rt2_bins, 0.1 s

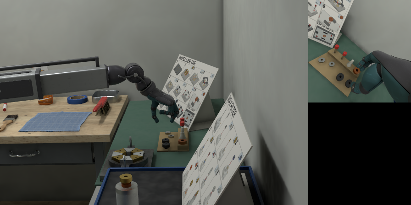R 805 -289 1023, 4 7 -100, 87 -49 0, 44, tips 15 16 123, 24 76 123, 6 73 123, -9 31 78, -18 32 70. Base. Camera -108 -1662 1573, 51 81 -28, 84 -54 -4

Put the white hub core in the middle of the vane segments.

0 144 127 123 124 130 130 163 128 130 128 128 125 128 128 126 128 128 128 128 128 128 128 128 128 128
